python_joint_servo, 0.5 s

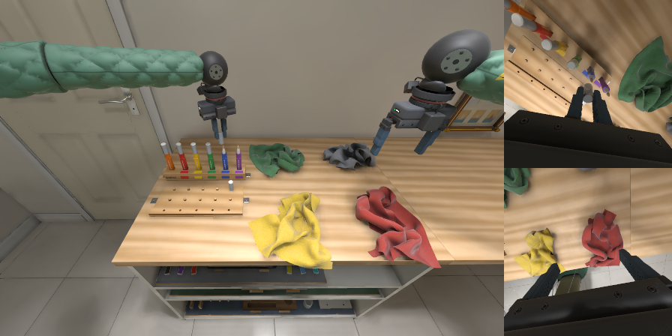R joints 103 78 -83 130 -75 103 -127, 537 -400 260, 0 0 -100, 0 -100 0, 110. L joints 109 37 -102 108 104 -85 -85, 729 90 205, -1 0 -100, 46 -89 0, 17. Torso joints 564. Base. Camera 146 -6 533, 77 -2 -64, -3 -100 0
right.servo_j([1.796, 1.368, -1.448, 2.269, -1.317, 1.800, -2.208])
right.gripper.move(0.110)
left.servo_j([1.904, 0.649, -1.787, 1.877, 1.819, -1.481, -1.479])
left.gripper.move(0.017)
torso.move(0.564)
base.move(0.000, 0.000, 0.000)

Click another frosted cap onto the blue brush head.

right.servo_j([1.796, 1.369, -1.448, 2.271, -1.317, 1.799, -2.208])
left.servo_j([1.895, 0.637, -1.792, 1.856, 1.807, -1.472, -1.487])
left.gripper.move(0.000)
